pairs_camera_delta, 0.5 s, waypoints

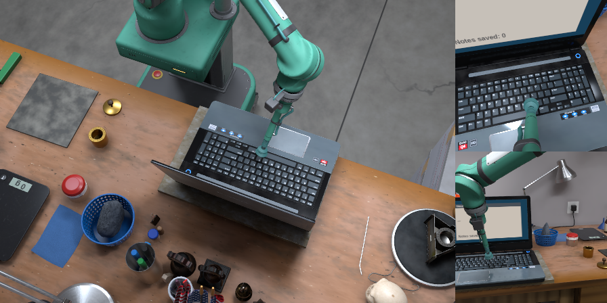R 89 3 1348, -23 67 71, -90 -43 10, 40. Camera 1290, -2 -44 -90

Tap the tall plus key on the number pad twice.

position x=-132 y=-24 z=+14 rotation rx=+19.8 ry=-4.2 rz=+10.4
